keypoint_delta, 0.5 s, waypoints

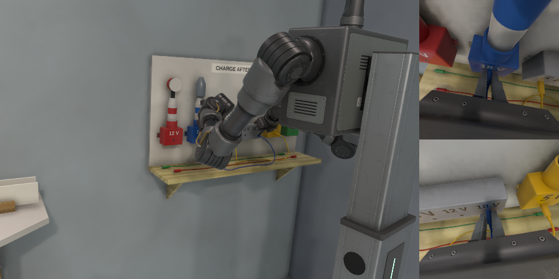R 250 315 1616, -31 70 64, 83 -13 55, 13. L -9 315 1457, -33 75 57, 86 0 50, 11. Base. Camera 446, 1 22 98, 100 -6 0

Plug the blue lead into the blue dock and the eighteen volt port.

R505491494491501493511498506 L504493494515500508486500491 B499500500
